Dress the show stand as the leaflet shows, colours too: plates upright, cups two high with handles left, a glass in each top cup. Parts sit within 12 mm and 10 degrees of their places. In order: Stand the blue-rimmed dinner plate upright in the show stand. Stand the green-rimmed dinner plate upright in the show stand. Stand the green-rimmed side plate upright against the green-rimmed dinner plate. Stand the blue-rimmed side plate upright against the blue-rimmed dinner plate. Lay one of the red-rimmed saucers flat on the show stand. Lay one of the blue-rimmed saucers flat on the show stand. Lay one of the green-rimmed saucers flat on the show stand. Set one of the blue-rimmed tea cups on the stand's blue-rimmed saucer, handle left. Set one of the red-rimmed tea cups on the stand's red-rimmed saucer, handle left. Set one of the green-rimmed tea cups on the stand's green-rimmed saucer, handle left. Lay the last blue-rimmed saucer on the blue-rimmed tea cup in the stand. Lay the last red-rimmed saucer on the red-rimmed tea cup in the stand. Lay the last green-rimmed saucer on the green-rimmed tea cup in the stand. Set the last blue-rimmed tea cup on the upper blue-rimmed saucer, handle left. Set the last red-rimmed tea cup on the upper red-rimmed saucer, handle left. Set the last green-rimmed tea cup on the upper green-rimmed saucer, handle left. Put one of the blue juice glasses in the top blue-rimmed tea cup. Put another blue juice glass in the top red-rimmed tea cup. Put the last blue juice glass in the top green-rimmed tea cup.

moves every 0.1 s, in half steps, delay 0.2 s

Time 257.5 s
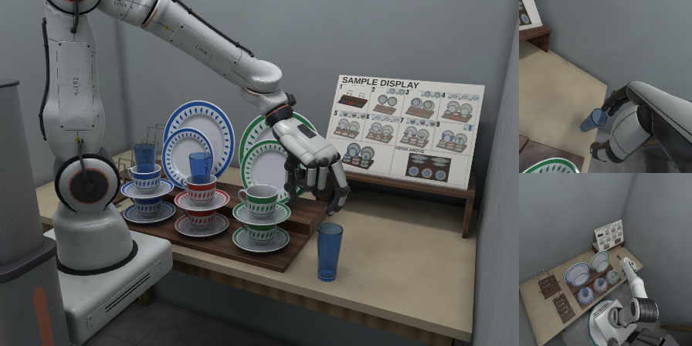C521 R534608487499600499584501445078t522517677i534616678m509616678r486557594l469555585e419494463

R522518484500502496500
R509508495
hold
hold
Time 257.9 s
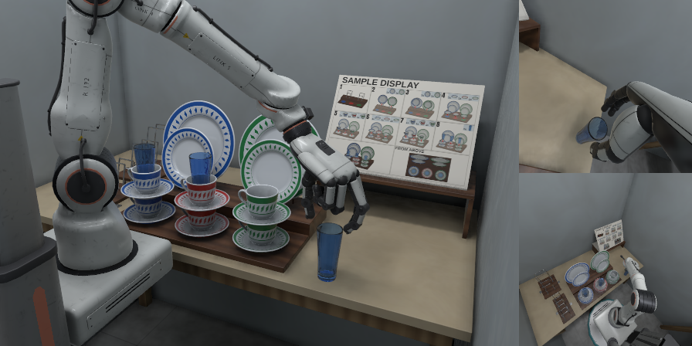C521 R542614481499600501583501444078t522517677i534616678m509616678r486557594l469555585e428495466

hold
hold
R498506500
R498512502
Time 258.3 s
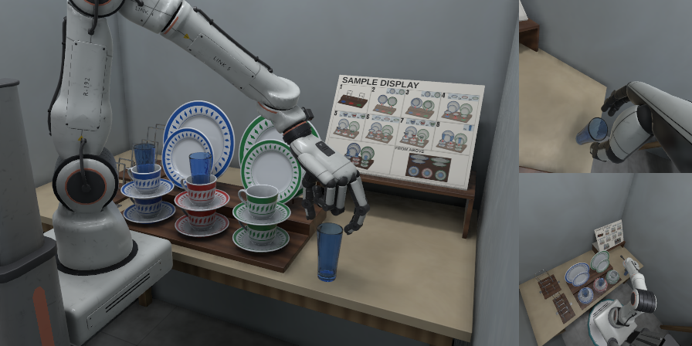C521 R542615481500600500583500444078t522517677i534616678m509616678r486557594l469555585e429495466

R496522504
R498528504498500500500
R498532502
R498528502t500503500i500497500m500497500
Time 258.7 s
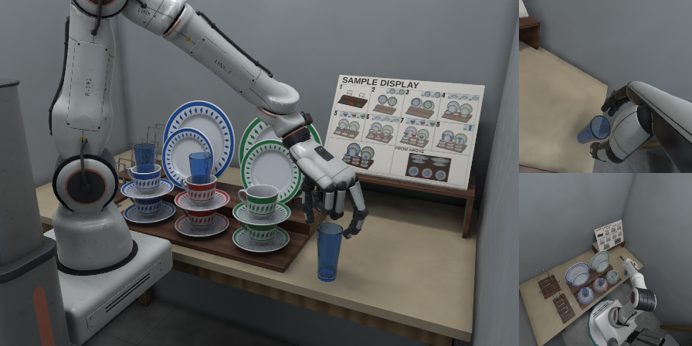C521 R541618482500600500583500444078t522517677i534616678m509616678r486557594l469555585e430495466

R498518500t500509500i500492500m500491500
R498510500t500512500i500488500m500488500
Rt499511500i500488500m500488500
R500500500t499510500i500489500m500489500
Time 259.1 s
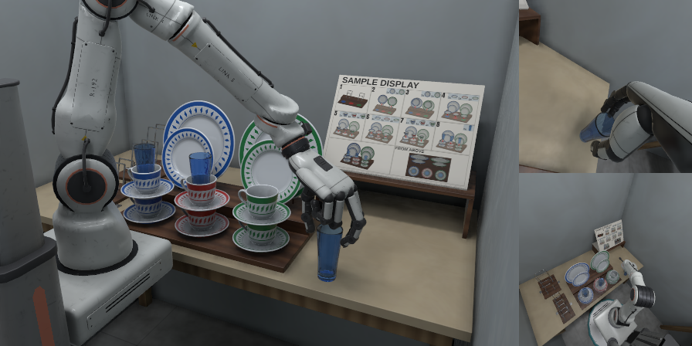C521 R541624482500600499583499444066t522522677i534610678m508610678r486557594l469555585e434496468

Rt500508500i500494500m500501500
Rt501501499i500499499m500499499r500500499
Rt501507498i499497499m500496498r500501497l501501497
Rt502512497i499493498m500491497r500500496l501501496
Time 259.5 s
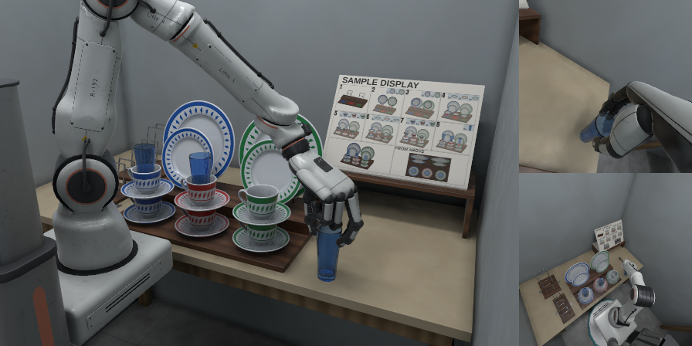C521 R541624482500600499583499444051t521530677i534601679m508603679r486557594l469555585e434496468

Rt501514498r500500496
Rt501514497i499491498m500492498r500500496l501501496
Rr500500496
Ri499492499r500500496l501501497
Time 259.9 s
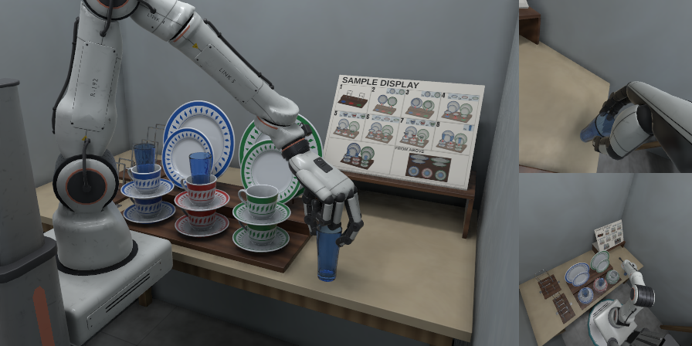C521 R541624482500600499583499444050t522530676i534601678m508601677r486557590l470556581e434496468

Rr499501496l500501497
hold
Rt501515498r500501496l500501497
hold
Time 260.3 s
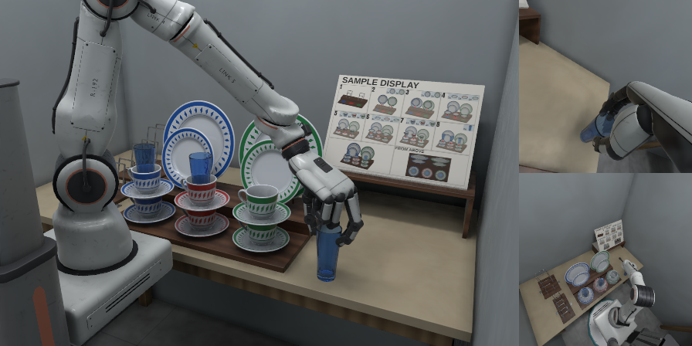C521 R541624482500600499583499444049t522530676i534600678m508601678r486558584l470558576e434496468

R498496500r500501497l500501497
hold
Rr499502498
R498498500
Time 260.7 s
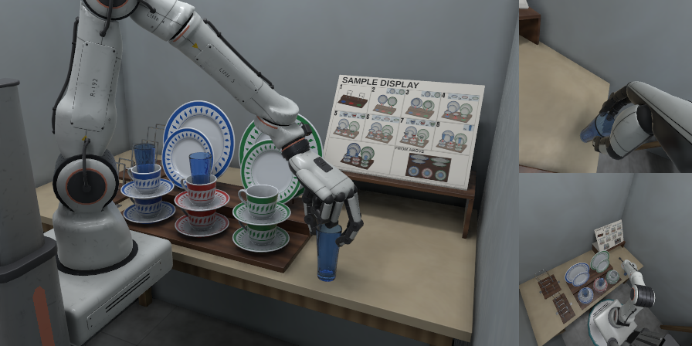C521 R541624482500600499583499444049t521530677i534600678m508601678r486558581l469559573e434496468

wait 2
R498494500
R498488502
R493472505502502500500
R489454511502506500500
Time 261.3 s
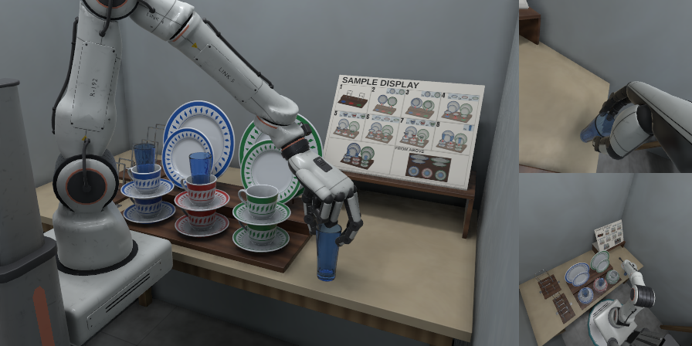C521 R541624482500600499583499444049t521530677i534600678m508601678r486560580l469559572e434496468

R478430518500508500500
R469418527500512502500
R460410534500512502500
R456412538500512502500
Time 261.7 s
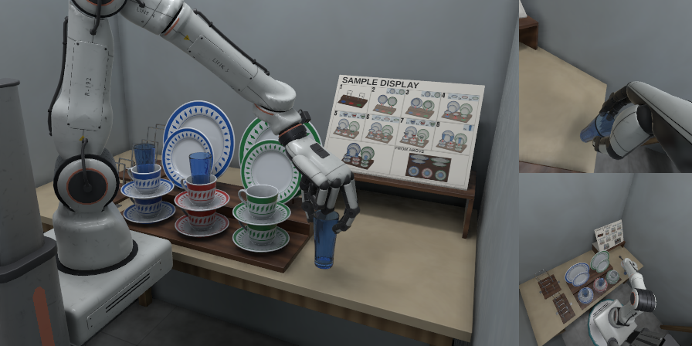C521 R539614484501600500580500441049t521530677i534600678m508601678r486560580l469559572e428495466

R452410540502514502500
R450414541502514502500
R447416545502512502500
R443426547500512502500
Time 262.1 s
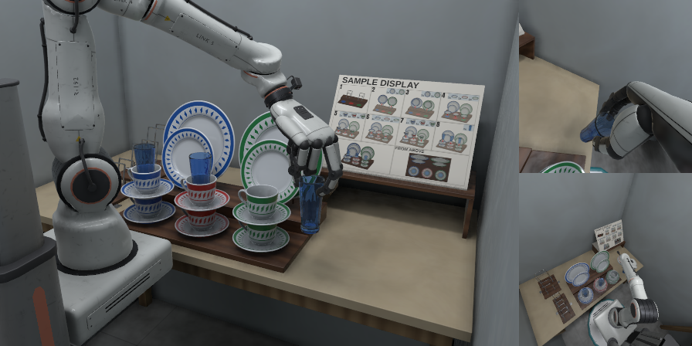C521 R530595492501600500574499433049t521530677i534600678m508601678r486560580l469559572e417494462

R437440550500514504500
R430458554502516504500
R428478555502514502500
R433494552502514502500
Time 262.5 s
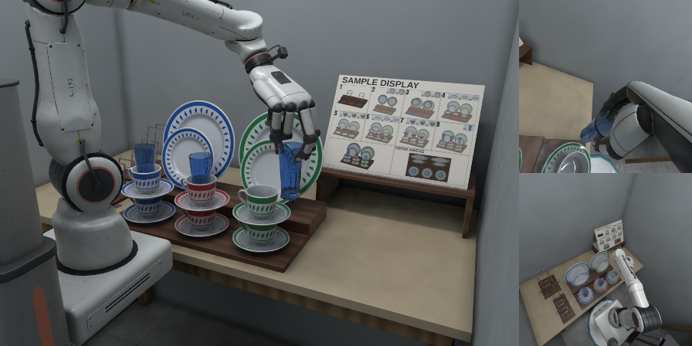C521 R517580502501600500567499426049t521530677i534600678m508601678r486560580l469559572e412494459

R450504537500510504500
R472506523500506504500
R487504511502504504500
hold
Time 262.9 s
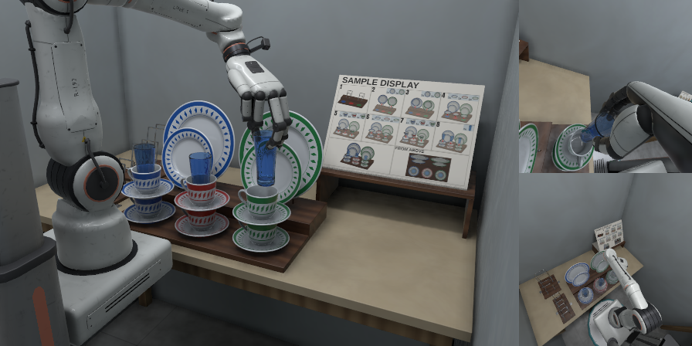C521 R504577512502600500559499419049t521530677i534600678m508601678r486560580l469559572e413494458

hold
hold
hold
hold
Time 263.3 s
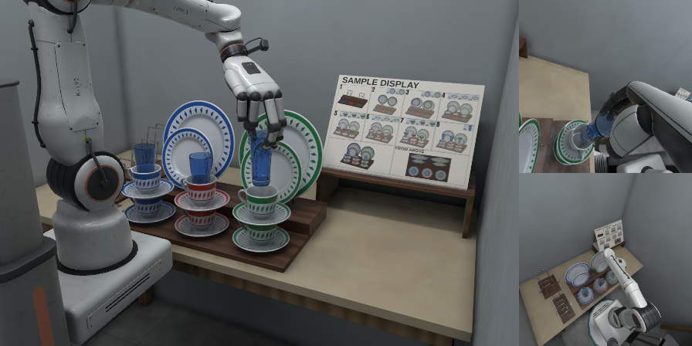C521 R502578514500600500558500418049t521530677i534600678m508601678r486560580l469559572e414494459

hold
R502500498
hold
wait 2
R498506500
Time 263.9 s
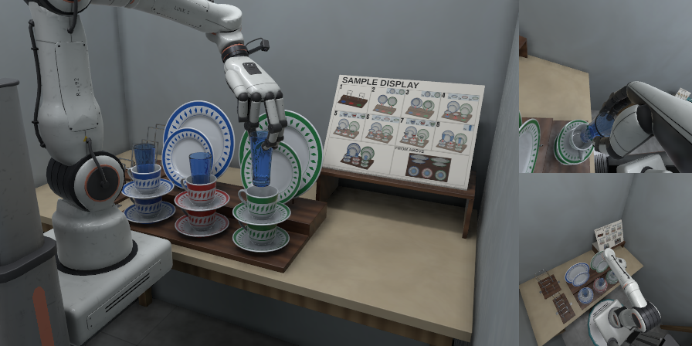C521 R502578514500600500558500418049t521530677i534600678m508601678r486560580l469559572e414494459

R498516500
R500530500
R500538500
R500544498500498500500
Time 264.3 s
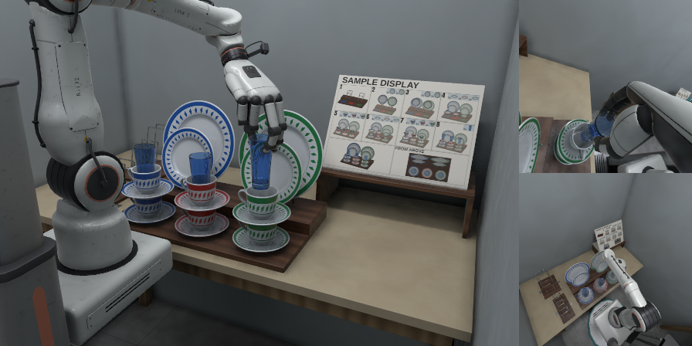C521 R502581514500600500558500418049t521530677i534600678m508601678r486560580l469559572e414494460

R500546500
R500546498
R498542500
R498532500500500498500
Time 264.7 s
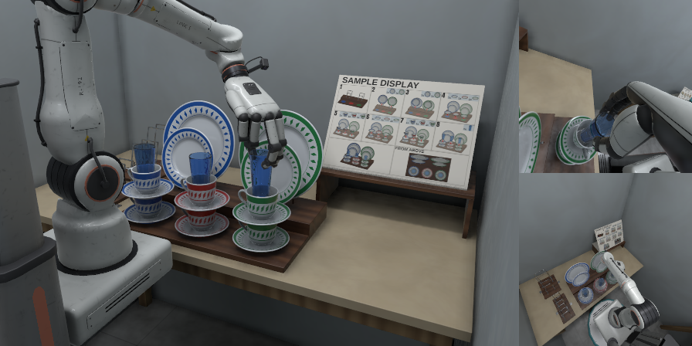C521 R502591514500600500559500419049t521530677i534600678m508601678r486560580l469559572e416494462

R500524500t501511498i499494499m500495499r500501500
R500514498t500504500i500498500m500498500
R500506498t500499500i500501500m500501500r500499500
Rt500499500i500501500r500499500
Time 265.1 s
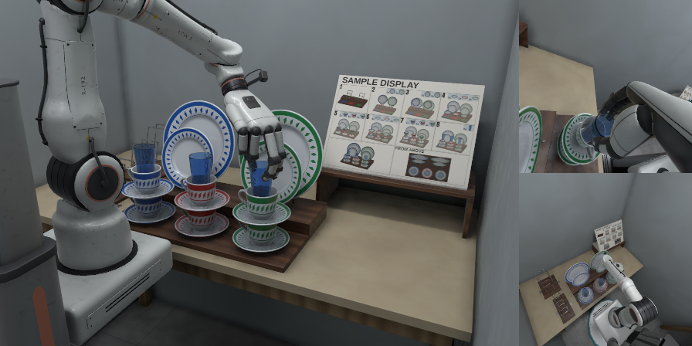C521 R502598514500600500558500419050t521530677i534601678m508601678r486560580l469559572e418494464

Rt500498500i500502500m500502500
Rt500498500i500502500m500502500
Rt500495500i500507500m500506500r500500502l500499502
R500500500t500490500i499511500m500510500r500497504
Rt500492500m500509500r500498508l501497507
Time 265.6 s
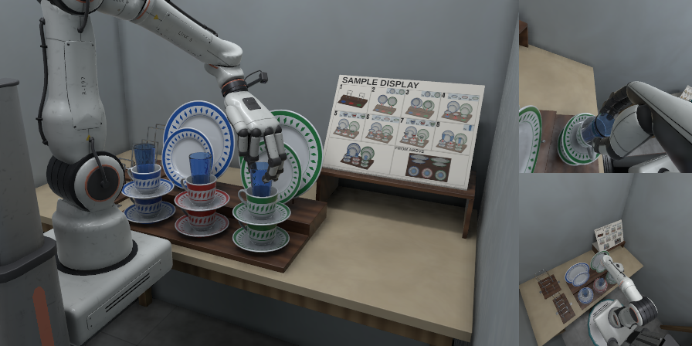C521 R502598514500600500559500419055t521527677i534603678m509604678r486559580l469559572e418494464

Rr500499506l501499504
Rr500500504l502497505
Rr500500503l501498504
Rr500500503l501498504
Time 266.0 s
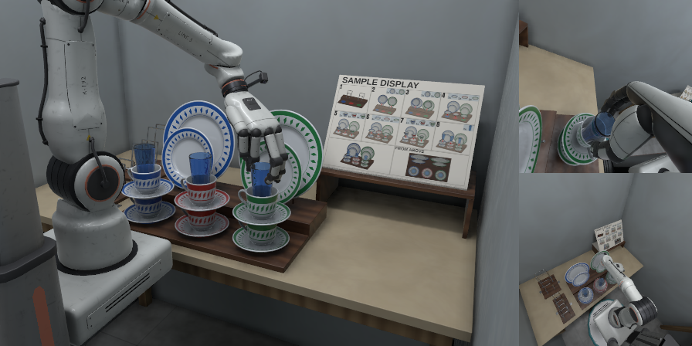C521 R502598514500600500559500419074t521518677i534614678m509614678r486557587l469557578e418494464

Rr500500503
R498496500r500500503l500501502
R498490500
R500476498r500500502l500501502
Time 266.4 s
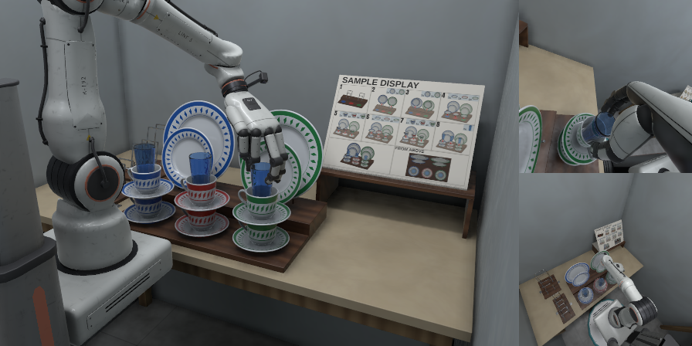C521 R502598514500600500559500419075t521518677i534614678m509614678r486557591l470554583e418494464

R500462498500500502500
R500448500
R500436500
R500420500
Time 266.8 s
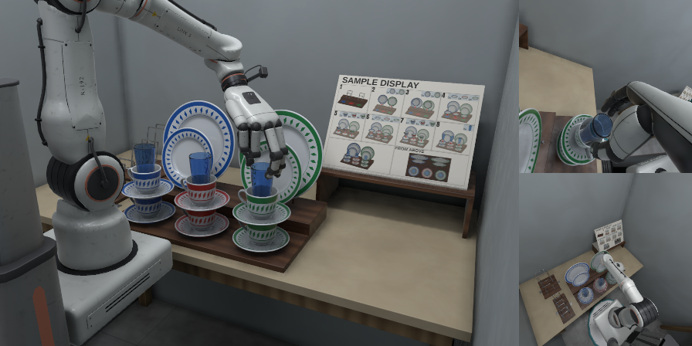C521 R502594514500600500559500419075t521518677i534614678m509614678r486557594l470555585e417494462

R500406498
R500402500
R500404500
R500420500
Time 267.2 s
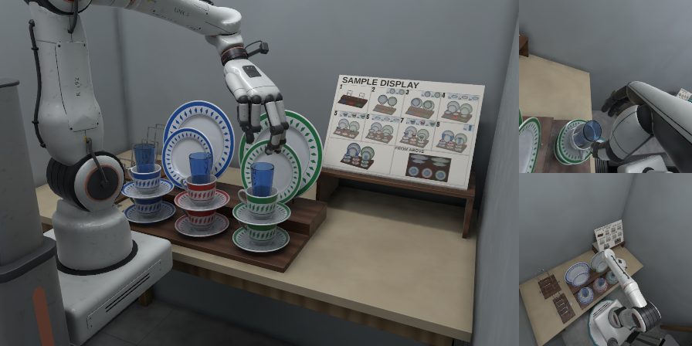C521 R502577514500600500559500419075t521518677i534614678m509614678r486557594l470555585e414494459

R498446498
R500470498
hold
hold
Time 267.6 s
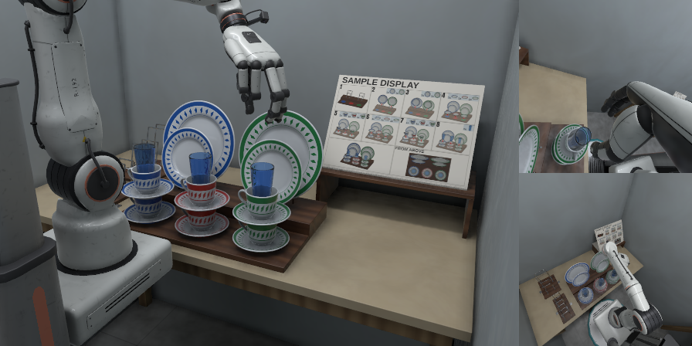C521 R502560514500600500559500419075t521518677i533614678m509614678r486557594l470555585e413494458

hold
hold
hold
hold
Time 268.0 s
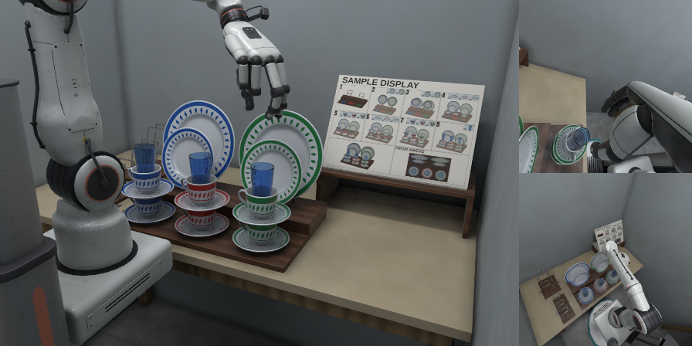C521 R502559514500600500559500419075t521518677i534614678m509614678r486557594l470555585e413494458

hold
hold
hold
hold
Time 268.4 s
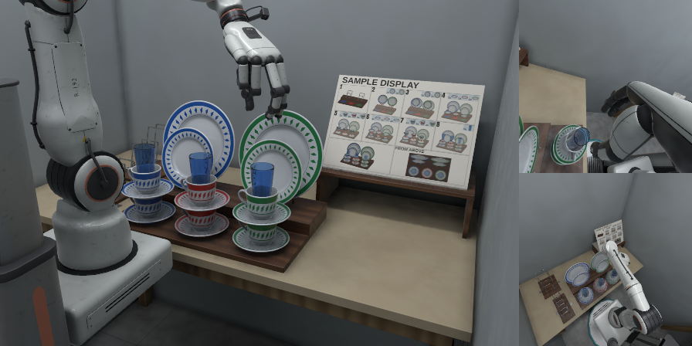C521 R502559514500600500559500419075t521518677i534614678m509614678r486557594l470555585e413494458

hold
hold
hold
hold
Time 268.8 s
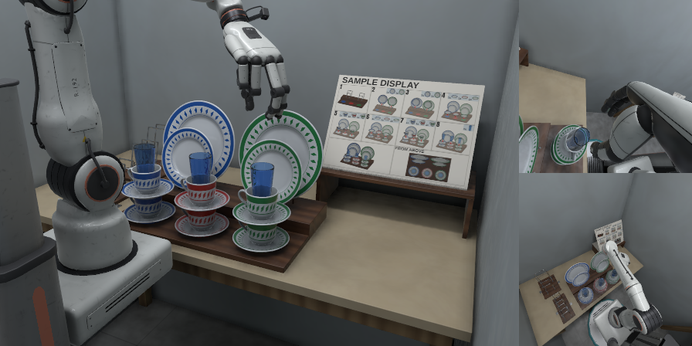C521 R502559514500600500559500419075t521518677i534614678m509614678r486557594l470555585e413494458

done
